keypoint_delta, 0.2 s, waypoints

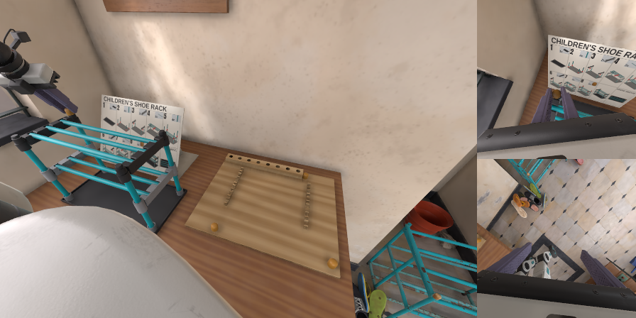R 469 309 -178, 0 100 1, 26 1 -97, 128. L -583 275 602, -4 87 49, 100 0 8, 22. Base. Head 40 40. Camera 574, 0 64 77, 100 0 0

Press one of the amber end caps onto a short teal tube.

R499499502500500499500499499 L500500501513500501487500499 E499500
